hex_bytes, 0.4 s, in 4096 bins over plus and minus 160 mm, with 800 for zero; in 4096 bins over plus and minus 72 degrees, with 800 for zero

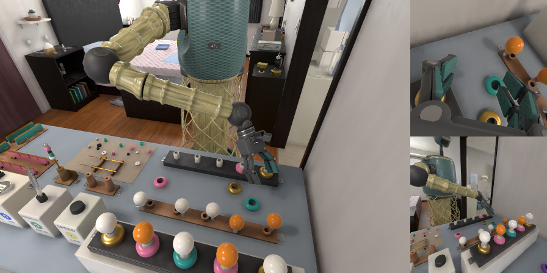R 201 552 499, 38 74 -55, -83 0 -56, 80. Camera 656, 0 61 79, 100 1 0

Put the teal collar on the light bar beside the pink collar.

82BA979AB8007EE80048A
